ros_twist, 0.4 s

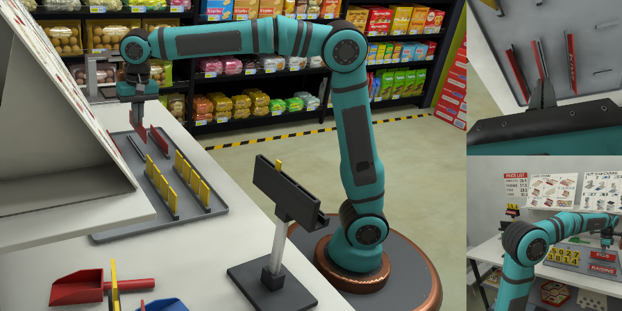R 532 -571 102, 0 0 -100, 93 -36 0, 2. Camera 1313 383 678, -70 -53 -48, -64 76 10

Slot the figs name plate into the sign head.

twist: {linear: {x: 0.018, y: 0.176, z: 0.132}, angular: {x: 0.00, y: -0.01, z: 0.02}}
gripper: {position: 0.000}
